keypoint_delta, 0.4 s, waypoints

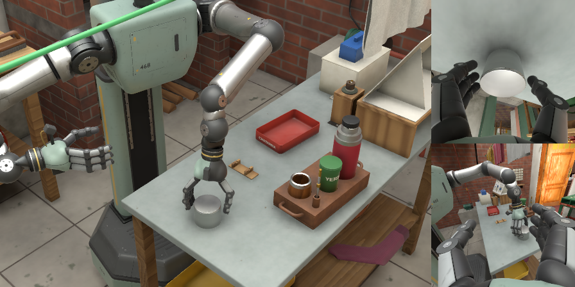R -301 886 1197, 90 0 43, 43 1 -90, 100, tips 0 -59 145, 23 58 147, 0 58 147, -23 57 146. L -25 1117 1214, -8 96 -25, 96 1 -28, 88, tips 0 54 145, 23 -53 147, 0 -52 147, -23 -51 147. Base. Camera 1171, 0 60 80, 100 0 0

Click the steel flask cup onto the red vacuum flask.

R500500500498500505502500497t500499500i500500500m500500500r500500500 L499502500490499504513500498t500495500i500508500m500508500r500508500 B500500500
